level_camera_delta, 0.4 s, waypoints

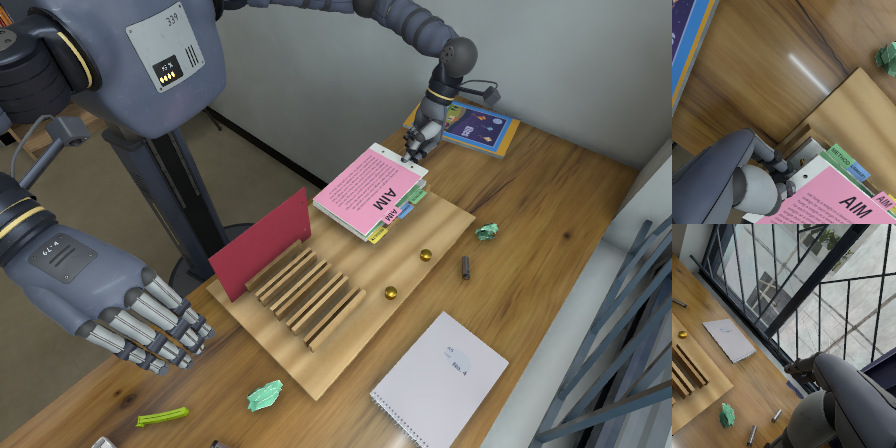R -198 365 165, 16 98 -8, 89 -18 -42, 96, tips 15 -12 123, 21 106 124, 4 106 125, -13 107 122, -28 104 102. L 144 549 616, -68 48 -55, -36 -88 -32, 0, tips 15 -40 124, 25 -52 126, 6 -53 126, -10 -43 56, -22 -42 51. Camera 630, -2 78 62, 100 3 0

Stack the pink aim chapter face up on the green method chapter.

R500500500 L498504499521501474500t507461475i492524487m498521487r500500500l500500500
